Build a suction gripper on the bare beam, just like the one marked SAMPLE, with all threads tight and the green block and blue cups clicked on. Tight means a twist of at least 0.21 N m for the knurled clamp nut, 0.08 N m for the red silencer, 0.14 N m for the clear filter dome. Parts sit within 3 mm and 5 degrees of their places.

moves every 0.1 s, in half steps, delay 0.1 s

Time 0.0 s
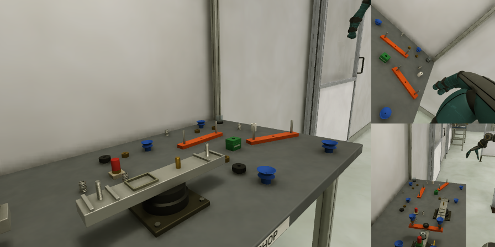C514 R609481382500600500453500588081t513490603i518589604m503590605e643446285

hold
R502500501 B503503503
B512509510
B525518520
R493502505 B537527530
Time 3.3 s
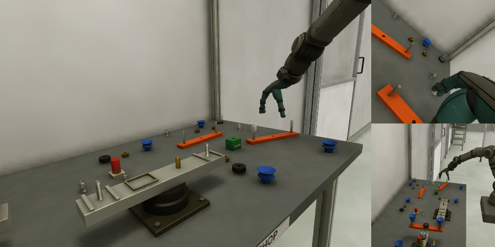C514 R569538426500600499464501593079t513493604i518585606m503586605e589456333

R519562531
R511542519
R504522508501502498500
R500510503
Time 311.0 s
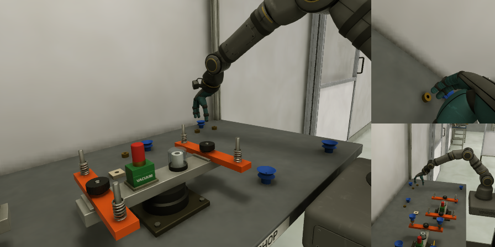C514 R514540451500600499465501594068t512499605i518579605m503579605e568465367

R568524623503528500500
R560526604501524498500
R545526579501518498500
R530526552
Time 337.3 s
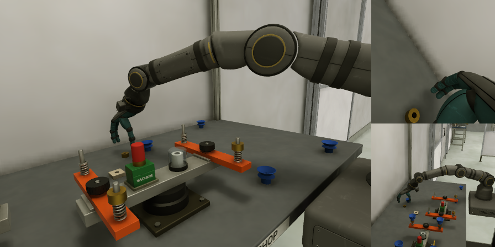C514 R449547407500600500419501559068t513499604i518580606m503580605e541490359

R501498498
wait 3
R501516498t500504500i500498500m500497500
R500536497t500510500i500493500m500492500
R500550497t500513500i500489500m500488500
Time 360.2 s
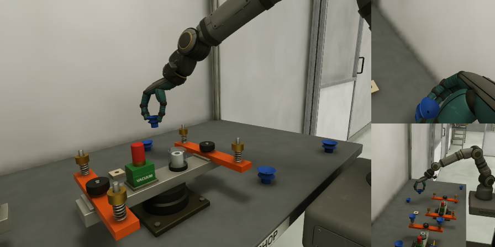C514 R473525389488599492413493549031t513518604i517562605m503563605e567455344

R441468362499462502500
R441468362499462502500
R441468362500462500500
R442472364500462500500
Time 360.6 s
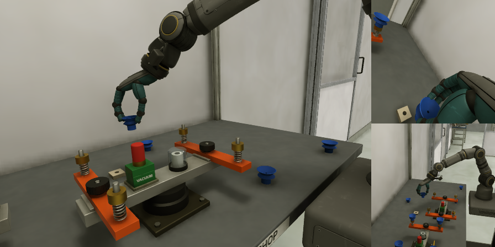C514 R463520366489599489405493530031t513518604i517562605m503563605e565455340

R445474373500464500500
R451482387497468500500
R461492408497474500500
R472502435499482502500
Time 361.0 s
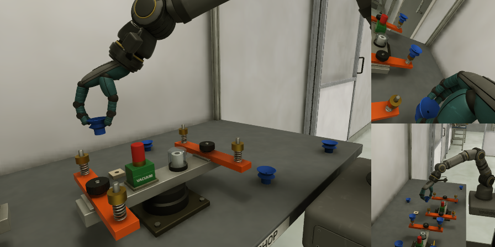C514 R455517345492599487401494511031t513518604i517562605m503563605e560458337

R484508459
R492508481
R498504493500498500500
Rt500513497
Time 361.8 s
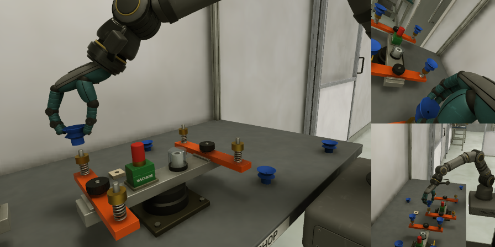C514 R452518338493599487400493504031t512518604i517562605m503563605e558459336

hold
R503498502
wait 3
R506504499501500506500
R511510496504500508500
R511512496504500508500
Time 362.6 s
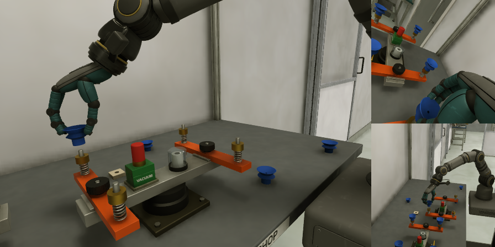C514 R452519338491599487400491504031t512518604i517562605m503563605e559459336

R506512499
R496512505
R491514508
R495512506
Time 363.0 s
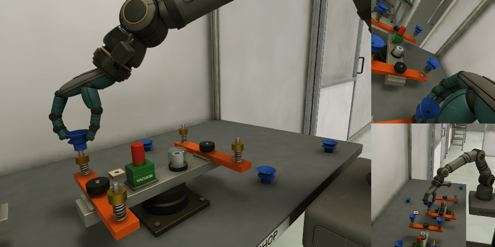C514 R452521338489599488401489504031t512518604i517562605m503563605e559458336

R500512503
hold
hold
hold
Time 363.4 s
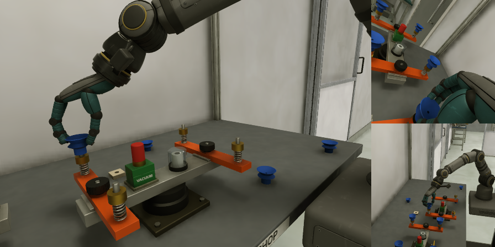C514 R452523338489599489401489504031t512518604i517561605m503563605e559459337

hold
R502502501t501510498i500495499m500497499
Rt500503500i500498500m500499500
R502504501t500499500i500501500m500501500
Rt500499500i500501500m500501500
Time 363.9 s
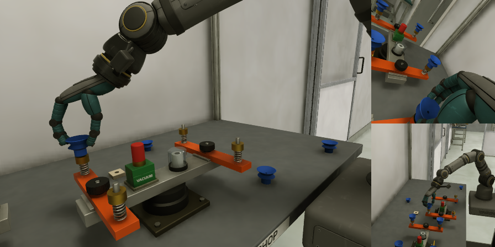C514 R452523338489599489401489504033t512517605i518562605m503563605e559459337

Rt500498500i500502500m500502500
R500496503t500498500i500502500m500503500
R500484503t500494500i500505500m500505500
R502474504
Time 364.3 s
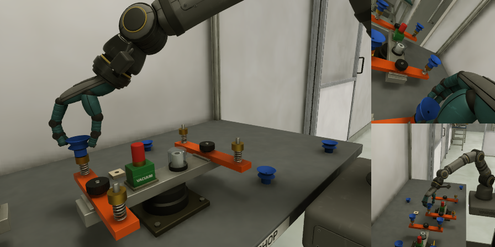C514 R452523338489599488401489504039t512514604i518565605m503567605e559459337

R503470502t501496500m500502500
R503472502
R502480501507500495500
R500488500513502487500
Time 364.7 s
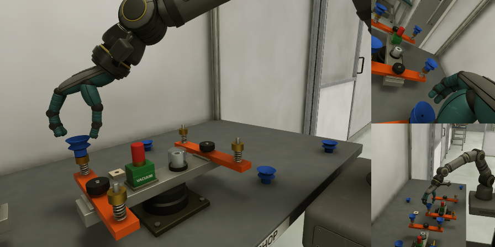C514 R452519338489599489401490504045t513511604i518568605m503569605e560458336

R500496500518502481500
R503500500521502481500
R523502500514500486500
R541502499
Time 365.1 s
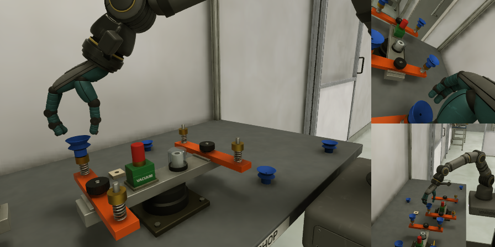C514 R453519338499600499400499504045t513510604i518568605m503569605e557460332

R546502500
R538506500
R520512501
R507518501
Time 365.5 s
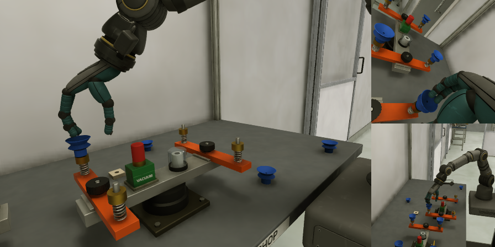C514 R459520338500600500400500504045t513510604i518568605m503569605e562456332

R500516503
R498516503
hold
R500512503i500501501m501501501
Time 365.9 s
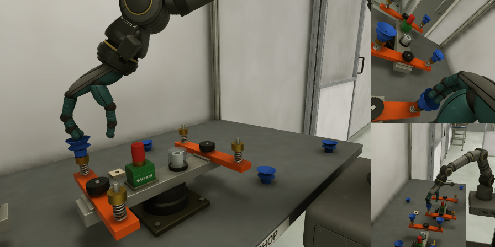C514 R459521338499600500400499504044t513510604i518567605m503567605e562456332

R500500503i500502501
R499490502i500503501m501503501
R490488503
R479488504501500498500i500503500
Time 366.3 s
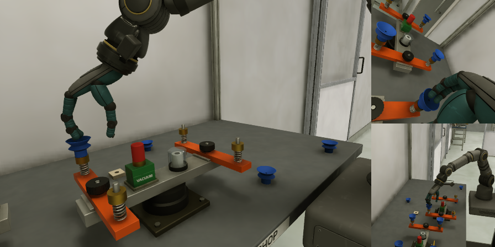C514 R459520338500600500400500504046t513510604i518569606m504569606e562457332

R466494504i500500499m499500500
R458502505
R465510503i500499500
R480518502m500499500
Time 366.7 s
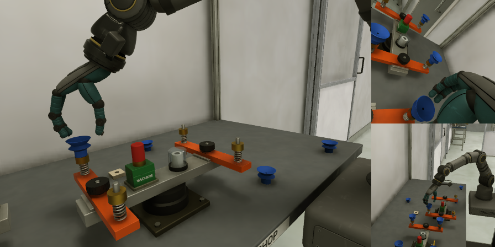C514 R453520338501600500400501504046t513510604i518569605m503569606e556461332

R495520503
R500518503
R503512502
hold
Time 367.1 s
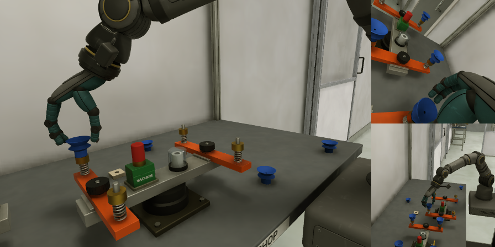C514 R452523338501600500400501504046t513510604i518569606m503569606e555461332

R502502501
hold
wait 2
Rt500505500i500495500m500495500
Ri500490500
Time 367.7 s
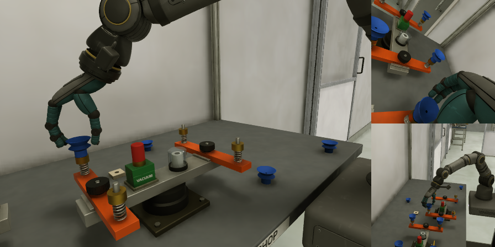C514 R452523338500600500400500504044t513511605i518568606m503568606e555461332

Rt500505500i500495500m500494500
Rt500504500i500494500m500494500
Rt500504500i500499500m500495500
Rt499500500i500498500m500499500
R502498501t500506499i500495499m500498499
R502496501t501512498i500490498m500496498
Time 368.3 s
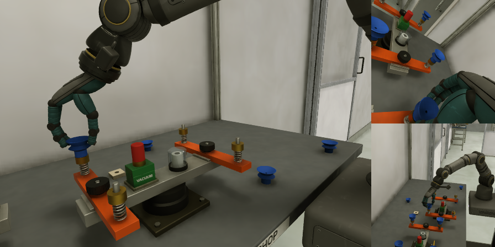C514 R452523338501600500400501504032t513517604i518560606m503561605e555461332

Rt501516496i499488497m500494498
hold
Rt501517496i499488497m500493498
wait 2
Rt501508499i500494499m500496499
Rt500501500i499500500m501500500
Rt500499500i500501500m500501500
R503498502t500499500i500502500m500502500
Rt500498500i500502500m500502500
R503498502t500498500i500502500m500503500
R502486501t500492500i500510500m500508500
R505472504500498500500t500487500i500514500m500513500
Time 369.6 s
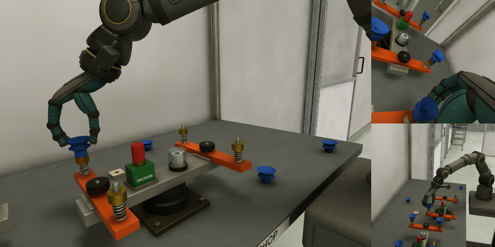C514 R452523338500600500400500504041t513512605i518566606m503566606e555461332

R521462509500488500500t500483500i500517500m500516500
R546464519500476500500t500482499i500514500m500517500
R576478530500460500500t500487498i500511498m500514499
R599490540500448500500i500507498
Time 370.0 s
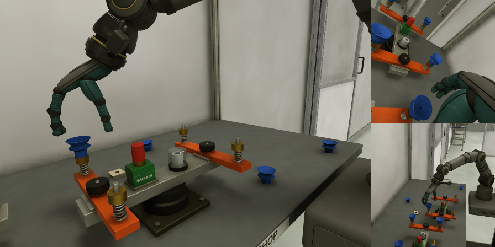C514 R458517340500600501400500494080t513492604i518585605m503586606e561457335

R615504545498440499500t500497499
R621512547498438499500
R625516548498438499500
R627518549498440499500
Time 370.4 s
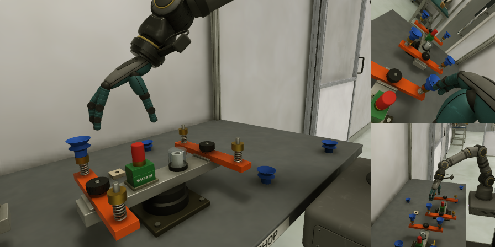C514 R476519347500600501408500461081t513489603i518589604m503590605e573452341

R630520552498442499500
R634522553498446499500
R640524555498450499500
R645524556498456499500
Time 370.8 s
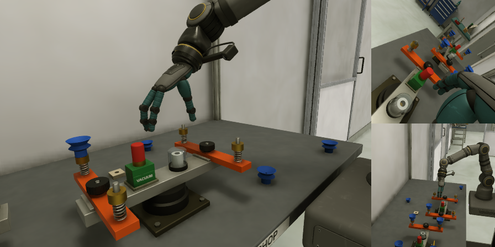C514 R497522356500600501424500435081t513489603i518589604m503590605e582449342

R648524558498464499500
R652524559498470499500
R655524562498480499500
R660526563500488497500
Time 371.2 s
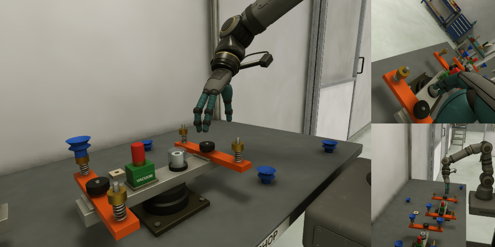C514 R521526365499600501437500423081t513489603i518589604m503590605e589447340

R660526563500498497500
R660526563500508497500
R658526561500518497500
R655526559500526497500
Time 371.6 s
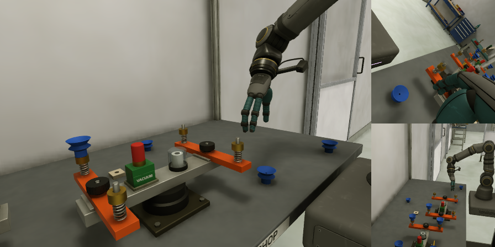C514 R547530375499600501435500424081t513489603i518589604m503590605e595446337

R651524558498534496500
R646524557500540497500
R643524555498544499500
R639524554498548499500
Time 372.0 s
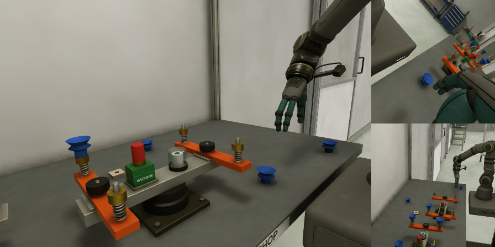C514 R570534384499600500421499439081t513489603i518589604m503590605e598446337

R634524553498550499500
R627526549500550497500
R610528544500546497500
R591530534500538497500
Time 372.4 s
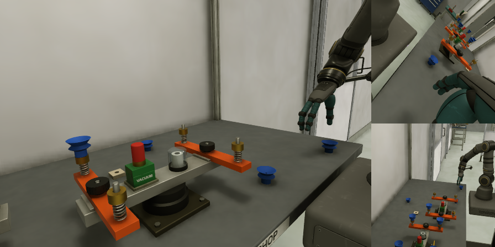C514 R591538392499600500408499462081t513489603i518589604m503590605e599447343

R563528524500526497500
R539524515500516497500
R518516509
hold
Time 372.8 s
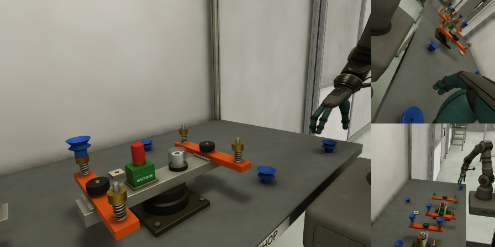C514 R599542395500600500404500473081t513489603i518589604m503590605e599448349

hold
hold
R500500500
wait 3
R497500500
hold
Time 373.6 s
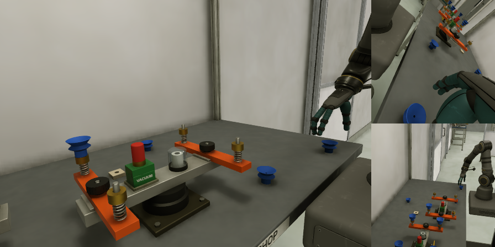C514 R599543395500600500404500474081t513489603i518589604m503590605e599448349

hold
hold
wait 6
R499520502t500509501i500492501m500496500e491504518
R499538502t500514501i500487501m500490500
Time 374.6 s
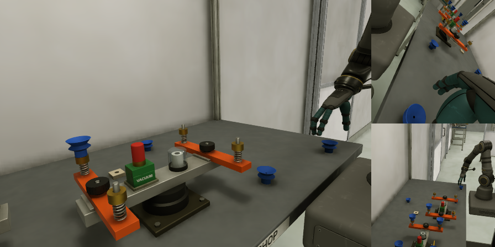C514 R599543395500600500404500474081t513491603i518587604m503589605e599448349

R499550502t500516501i500485501m500487500
R499548502t500514500i500487500m500487500
R499534502t500513500i500487500m500487500
R497520500t500513500i500488500m500488500
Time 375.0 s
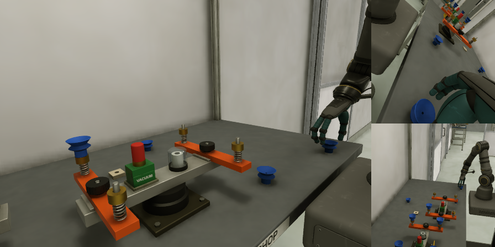C514 R599551395500600500404500474049t513509604i518569605m503573605e597450355

R500508500t500511500i500489500m500488500
Rt500504500i500495500m500489500
Rt500497500i500501500m500495500
Rt500499500i500499500m500501500
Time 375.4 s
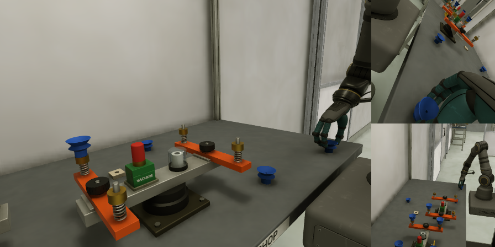C514 R599552395500600500404500474034t513515605i518562605m503562605e597451356

Rt500507499i500496499m500501500
Rt501512498i500492498m501498499
Rt501508499i500495499m501498499
R499496502i499494499
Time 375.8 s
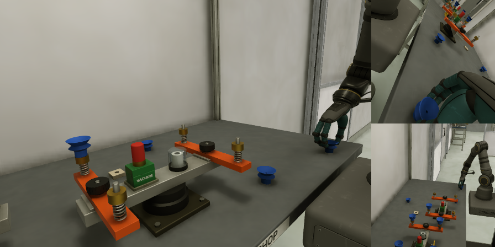C514 R599552395500600500404500474032t513517604i518561605m504562605e597451356

R499484502t501508499i499494499m500498500
R496464499
R483430489500496500500t501510499i500493499m500497500
R464404474500494500500
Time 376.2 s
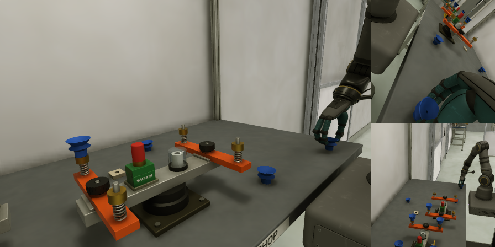C514 R598547395500600500404500473032t513517604i518561605m504562605e597449352

R435396453500488500500
R410408436500482500500t501511498i499492499m500497499
R391430422499478502500t501512497i499491498m500496499
R380450413499476502500t501513497i499490498
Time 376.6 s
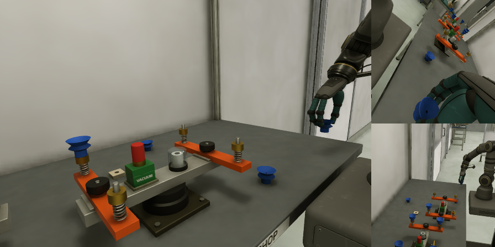C514 R586532386500600501406501465032t513517605i518561605m503562605e602446330

R374464408497474500500
R371472408497474500500
R371474408499474502500
R371474408499474502500
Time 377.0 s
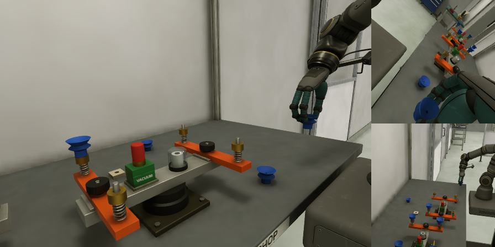C514 R566526371501600500412501452031t513517604i517560605m503562605e607449318

R371474408499474502500
R370474407499474502500
R370474407498476503500
R370474407498474503500
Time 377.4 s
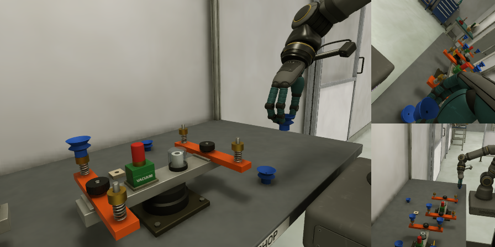C514 R545522356501600501420502440031t513517604i517560605m503562605e610449317

R370474407498474503500
R370474407498474503500
R370474407498474503500
R368472406498474503500
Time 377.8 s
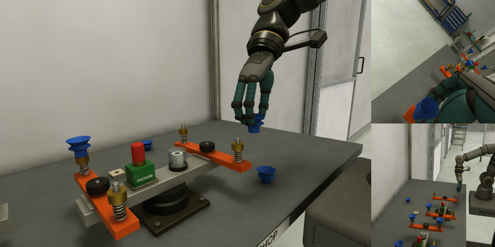C514 R525518341501600501429501429031t513517604i517560605m503562605e604447323

R368472406499474502500
R368472406499476502500
R370474407498476503500
R370476407498476503500
